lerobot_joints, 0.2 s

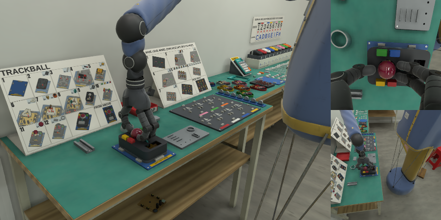R joints 92 17 -113 111 -69 -6 21, 614 26 44, 0 -1 -100, -95 32 0, 47, tips 0 -35 159, 15 34 160, -15 34 160. Torso joints 741. Camera 165 733 483, 40 -83 -38, -90 -44 3
{"j1.pos": 92.2, "j2.pos": 16.8, "j3.pos": -112.9, "j4.pos": 111.2, "j5.pos": -69.1, "j6.pos": -6.0, "j7.pos": 21.3, "grip.pos": 31, "thumb_x.pos": 0.0, "thumb_y.pos": -35.4, "thumb_z.pos": 158.9, "index_x.pos": 15.2, "index_y.pos": 34.4, "index_z.pos": 160.5, "middle_x.pos": -15.2, "middle_y.pos": 33.6, "middle_z.pos": 160.3, "t1.pos": 740.9}

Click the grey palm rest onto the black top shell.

{"j1.pos": 92.8, "j2.pos": 16.9, "j3.pos": -112.4, "j4.pos": 111.7, "j5.pos": -69.6, "j6.pos": -5.4, "j7.pos": 21.7, "grip.pos": 31, "thumb_x.pos": 0.0, "thumb_y.pos": -35.6, "thumb_z.pos": 158.9, "index_x.pos": 15.2, "index_y.pos": 33.7, "index_z.pos": 160.4, "middle_x.pos": -15.2, "middle_y.pos": 33.6, "middle_z.pos": 160.2, "t1.pos": 740.9}
